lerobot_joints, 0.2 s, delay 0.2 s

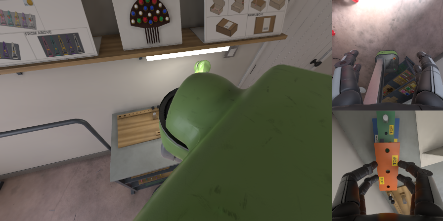R joints 77 31 35 36 135 127 -56, 207 -743 1002, 0 1 -100, -41 91 1, 43, tips 18 -29 146, 18 30 146, -18 30 146, -18 -29 146. L joints 95 -28 89 55 66 -155 146, 47 569 1060, 0 0 -100, 100 -9 0, 126, tips 18 74 147, 18 -74 147, -18 -74 147, -18 74 147. Torso joints 826. Base. Head -60 52. Camera 68 -68 1666, 31 -54 -78, -87 -50 0
{"right_j1.pos": 76.9, "right_j2.pos": 31.0, "right_j3.pos": 34.5, "right_j4.pos": 35.6, "right_j5.pos": 135.0, "right_j6.pos": 126.9, "right_j7.pos": -56.4, "right_grip.pos": 34, "right_thumb_x.pos": 18.3, "right_thumb_y.pos": -29.2, "right_thumb_z.pos": 146.1, "right_index_x.pos": 18.4, "right_index_y.pos": 30.1, "right_index_z.pos": 146.4, "right_middle_x.pos": -18.4, "right_middle_y.pos": 30.0, "right_middle_z.pos": 146.5, "right_ring_x.pos": -18.4, "right_ring_y.pos": -29.3, "right_ring_z.pos": 146.2, "left_j1.pos": 95.0, "left_j2.pos": -28.2, "left_j3.pos": 88.9, "left_j4.pos": 54.6, "left_j5.pos": 66.3, "left_j6.pos": -155.4, "left_j7.pos": 146.2, "left_grip.pos": 100, "left_thumb_x.pos": 18.4, "left_thumb_y.pos": 74.0, "left_thumb_z.pos": 146.6, "left_index_x.pos": 18.4, "left_index_y.pos": -74.1, "left_index_z.pos": 146.5, "left_middle_x.pos": -18.4, "left_middle_y.pos": -74.1, "left_middle_z.pos": 146.5, "left_ring_x.pos": -18.4, "left_ring_y.pos": 74.1, "left_ring_z.pos": 146.5, "t1.pos": 825.7, "forward.pos": 0.0, "left.pos": 0.0, "turn_left.pos": 0.0, "pan.pos": -60.1, "tilt.pos": 51.6}

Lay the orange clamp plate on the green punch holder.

{"right_j1.pos": 80.3, "right_j2.pos": 36.5, "right_j3.pos": 23.8, "right_j4.pos": 33.5, "right_j5.pos": 141.4, "right_j6.pos": 115.0, "right_j7.pos": -52.1, "right_grip.pos": 22, "right_thumb_x.pos": 18.3, "right_thumb_y.pos": -2.2, "right_thumb_z.pos": 136.1, "right_index_x.pos": 18.4, "right_index_y.pos": -9.8, "right_index_z.pos": 128.9, "right_middle_x.pos": -18.4, "right_middle_y.pos": -7.8, "right_middle_z.pos": 130.5, "right_ring_x.pos": -18.4, "right_ring_y.pos": 9.9, "right_ring_z.pos": 128.5, "left_j1.pos": 95.0, "left_j2.pos": -27.8, "left_j3.pos": 88.5, "left_j4.pos": 54.5, "left_j5.pos": 66.1, "left_j6.pos": -155.3, "left_j7.pos": 146.1, "left_grip.pos": 100, "left_thumb_x.pos": 18.4, "left_thumb_y.pos": 74.0, "left_thumb_z.pos": 146.6, "left_index_x.pos": 18.4, "left_index_y.pos": -74.1, "left_index_z.pos": 146.5, "left_middle_x.pos": -18.4, "left_middle_y.pos": -74.1, "left_middle_z.pos": 146.5, "left_ring_x.pos": -18.4, "left_ring_y.pos": 74.1, "left_ring_z.pos": 146.5, "t1.pos": 825.9, "forward.pos": 0.0, "left.pos": -0.1, "turn_left.pos": 0.0, "pan.pos": -60.2, "tilt.pos": 51.6}
